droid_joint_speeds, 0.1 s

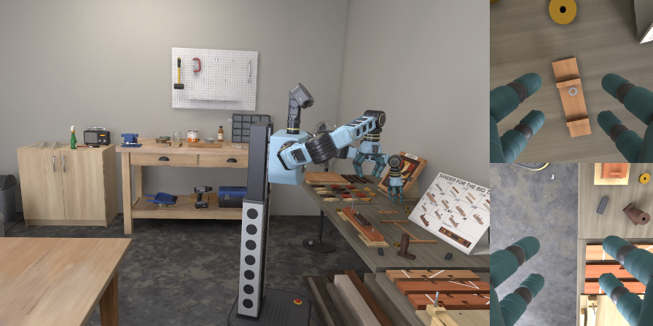R joints 124 63 -95 114 -65 107 -144, 390 -249 348, 0 0 -100, 95 30 0, 50, tips 19 -33 131, 19 33 131, -19 33 131, -19 -33 131. L joints 74 38 -76 53 75 -78 112, 629 339 84, 14 1 -99, 14 -99 1, 48, tips 19 32 131, 19 -32 131, -19 -32 131, -19 32 131. Torso joints 678. Base. Camera 215 -1669 660, -23 95 -21, 97 24 4

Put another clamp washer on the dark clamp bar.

[0.00, 0.00, 0.00, 0.00, 0.00, 0.00, 0.00, 0.55, 0.000, 0.000, 0.000, 0.000, 0.000, 0.000, 0.000, 0.000, 0.000, 0.000, 0.000, 0.000, -0.03, -0.03, 0.01, -0.05, -0.04, 0.02, 0.18, 0.57, 0.000, 0.000, 0.000, 0.000, 0.000, 0.000, 0.000, 0.000, 0.000, 0.000, 0.000, 0.000, 0.000, 0.000, 0.000, 0.00]
